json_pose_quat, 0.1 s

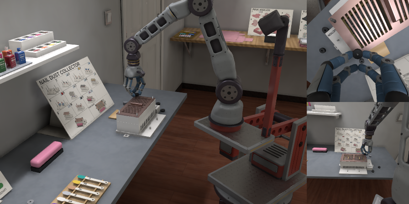R 630 -354 896, 0 1 -100, 100 1 0, 19, tips 18 -18 146, 18 17 146, -18 7 143, -18 -7 143. Base. Camera 1489 954 1530, -55 -73 -40, -80 60 0
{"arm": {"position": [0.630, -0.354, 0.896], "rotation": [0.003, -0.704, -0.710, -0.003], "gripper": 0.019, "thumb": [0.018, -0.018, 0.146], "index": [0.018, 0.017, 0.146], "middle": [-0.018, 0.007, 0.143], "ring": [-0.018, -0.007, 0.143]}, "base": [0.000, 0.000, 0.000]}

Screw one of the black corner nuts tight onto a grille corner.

{"arm": {"position": [0.621, -0.352, 0.897], "rotation": [0.002, -0.870, -0.493, 0.001], "gripper": 0.004, "thumb": [0.018, -0.010, 0.143], "index": [0.018, 0.007, 0.142], "middle": [-0.018, 0.008, 0.142], "ring": [-0.018, -0.008, 0.142]}}
